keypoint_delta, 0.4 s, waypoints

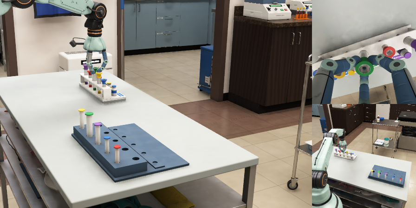R -254 434 1794, -3 100 3, 35 -2 94, 16, tips 0 -16 145, 14 8 145, -14 8 145. Base. Camera 540, 1 31 95, 100 -2 0

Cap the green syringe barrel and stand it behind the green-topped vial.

R500500500493501481507500519t500489501i510505501m491505501 B500500500
